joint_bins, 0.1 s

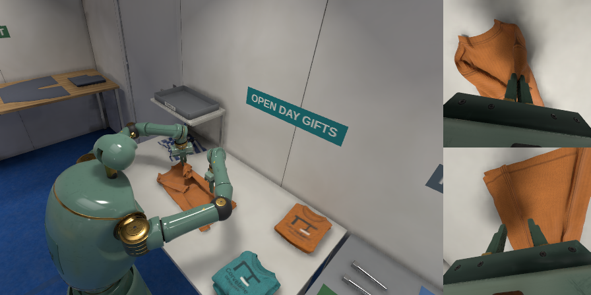R joints 111 22 -83 81 -131 120 106, 608 -98 80, 3 0 -100, -100 -5 -3, 44. L joints 113 34 -81 97 133 -120 -12, 574 144 105, 8 -4 -100, 90 -44 9, 4. Torso joints 152. Base. Camera -35 -826 997, 56 61 -56, 76 -65 5

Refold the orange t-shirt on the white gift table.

128 128 128 128 128 128 128 103 132 130 126 131 132 127 134 13 128 128 128 128
